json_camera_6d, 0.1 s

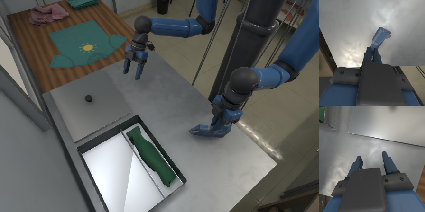R -131 -152 881, -28 83 48, -83 -46 32, 60. L 214 74 700, -13 66 74, -36 -72 59, 9. Base. Camera 729, 2 -58 -81
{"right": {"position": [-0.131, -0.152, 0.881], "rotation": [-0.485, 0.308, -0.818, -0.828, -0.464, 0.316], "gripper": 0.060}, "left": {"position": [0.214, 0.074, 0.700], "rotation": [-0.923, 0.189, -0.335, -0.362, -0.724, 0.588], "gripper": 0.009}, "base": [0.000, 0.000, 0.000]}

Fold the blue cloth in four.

{"right": {"position": [-0.131, -0.151, 0.881], "rotation": [-0.486, 0.308, -0.818, -0.828, -0.464, 0.317], "gripper": 0.060}, "left": {"position": [0.176, 0.071, 0.671], "rotation": [-0.972, -0.007, -0.236, -0.158, -0.723, 0.673], "gripper": 0.000}, "base": [0.000, 0.000, 0.000]}
